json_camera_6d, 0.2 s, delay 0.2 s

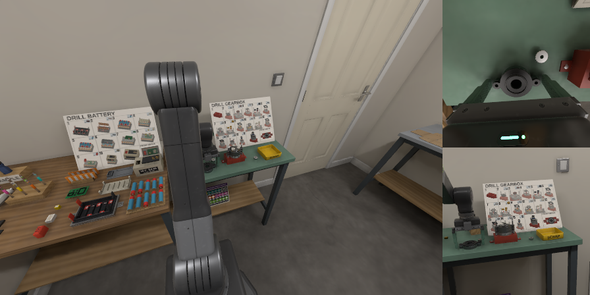R -76 105 802, 0 80 59, 94 -21 28, 110. Base. Camera 1427, 0 -80 -59
{"arm": {"position": [-0.076, 0.105, 0.802], "rotation": [-0.351, -0.556, 0.753, 0.936, -0.208, 0.282], "gripper": 0.110}, "base": [0.000, 0.000, 0.000]}

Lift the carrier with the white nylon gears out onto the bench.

{"arm": {"position": [-0.077, 0.089, 0.790], "rotation": [-0.351, -0.556, 0.753, 0.936, -0.208, 0.282], "gripper": 0.110}, "base": [0.000, 0.000, 0.000]}
